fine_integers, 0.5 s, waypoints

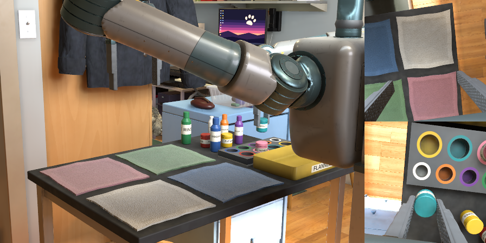R 606 -336 848, 2 -1 -100, 3 100 -1, 41. L 472 339 1074, 0 0 -100, 0 100 0, 128. Base. Camera -639 1108 1274, 75 -63 -22, -64 -77 1
60600,-33602,84838,454,31251,-86,4091,47248,33918,107395,3,-31388,22,12800,0,0,0

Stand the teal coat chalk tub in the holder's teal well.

50044,-27909,84497,408,31349,33,3626,47297,33946,107370,5,-31397,29,12800,17,-3,-3
